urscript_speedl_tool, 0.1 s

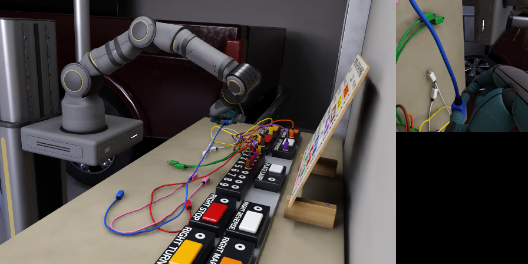R 105 284 1030, 43 69 58, -88 17 45, 4, tips 15 27 91, 16 49 92, 5 38 52. Base. Camera 432, 2 29 96, 100 -6 0

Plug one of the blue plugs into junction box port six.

speedl(in_tool([0.000, 0.000, 0.000, 0.00, 0.00, 0.00]), a=5)
rq_move(255)
set_thumb([0.000, 0.000, 0.000])
set_index([0.000, 0.000, 0.000])
set_middle([0.000, 0.000, 0.000])
set_base([0.000, 0.000, 0.00])
